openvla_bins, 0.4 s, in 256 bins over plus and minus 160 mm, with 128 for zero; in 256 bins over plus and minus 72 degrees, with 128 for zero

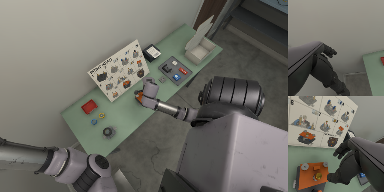R 12 -56 843, 0 38 93, -9 -92 37, 53, tips 15 13 125, 24 81 126, 5 82 125, -11 40 65, -27 37 59. L -465 162 382, 0 38 93, 92 37 -15, 96, tips 15 12 123, 26 -105 124, 5 -106 125, -16 -106 122, -40 -102 103. Base. Head -66 68. Camera 1764, 0 -38 -93

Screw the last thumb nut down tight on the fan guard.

133 126 92 128 128 128 193 128 123 128 128 132 128 128 132 128 128 128 129 128 128 128 128 128 128 128 128 128 255 128 128 128 128 128 128 128 128 128 128 128 128 128 128 128 128 128 128 128 128
